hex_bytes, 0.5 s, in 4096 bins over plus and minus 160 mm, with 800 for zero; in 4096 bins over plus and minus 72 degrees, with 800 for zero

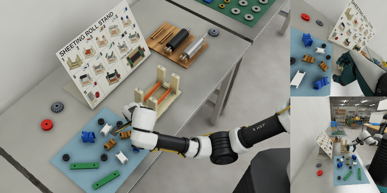R -53 1121 653, 8 100 4, -46 0 89, 37, tips 15 21 124, 21 73 125, 4 73 125, -12 74 121, -27 75 109. Base. Camera 1233, 0 82 57, 100 0 0

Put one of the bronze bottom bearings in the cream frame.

9978B99638227CA9469D7800800800800800800800800800800800800800800800800800800
